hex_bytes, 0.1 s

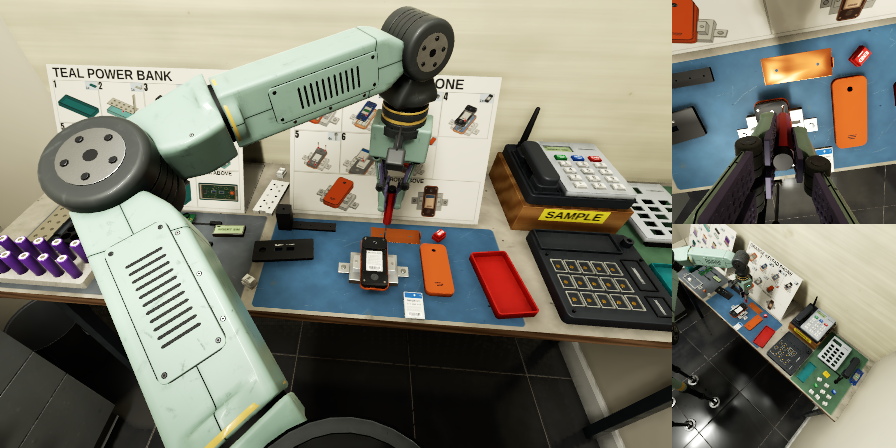R 96 374 437, 0 100 0, 97 0 -25, 12. Base. Head 4 45. Camera 1320, 0 71 70, 100 0 0

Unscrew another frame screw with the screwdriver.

7F77FD8007FF80154AFFD800800800800800
